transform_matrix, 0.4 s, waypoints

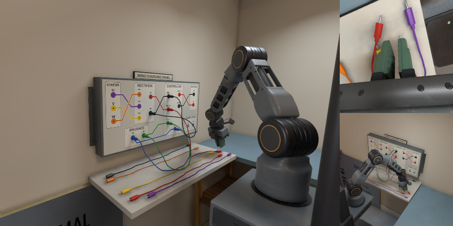R 422 -300 68, -7 -35 -93, -98 17 1, 10. Base. Camera -62 615 378, 69 -71 -15, -72 -70 3
matrix: -0.158 -0.985 -0.072 0.422 -0.919 0.173 -0.353 -0.300 0.360 0.010 -0.933 0.068; gripper: 0.010
base: 0.000 0.000 0.000

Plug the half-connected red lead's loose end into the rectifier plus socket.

matrix: -0.527 -0.824 -0.207 0.459 -0.767 0.566 -0.302 -0.319 0.366 -0.001 -0.931 0.048; gripper: 0.018
